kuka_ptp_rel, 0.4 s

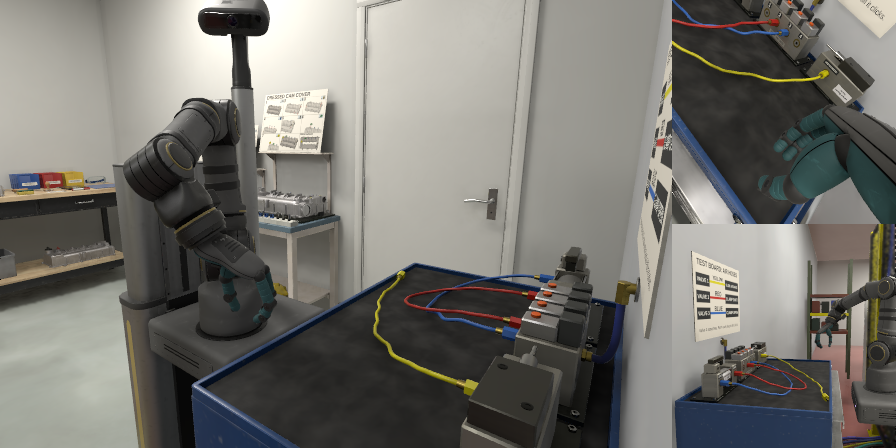R joints 37 -11 -13 121 31 70 -73, 303 -155 100, -17 17 -97, 95 28 -12, 29, tips 13 18 104, 18 60 105, 3 60 105. Torso joints 540. Base. Camera 703 -482 324, -59 78 -20, 80 60 0

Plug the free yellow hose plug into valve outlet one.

PTP_REL {A1 0.02, A2 0.09, A3 -0.05, A4 -0.07, A5 0.03, A6 0.04, A7 -0.07}
GRIP(28.9)
SET_base({forward 0.9, left 111.5, turn_left 0.00})
